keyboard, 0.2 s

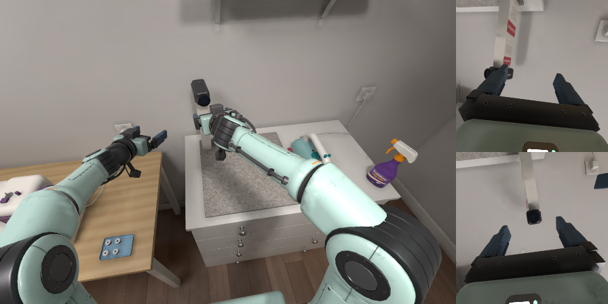R -51 391 493, -26 45 85, -96 1 -29, 94. L -274 471 498, 20 36 91, -98 0 21, 94. Camera 754, 0 76 65, 100 0 0

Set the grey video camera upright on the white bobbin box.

R> a1
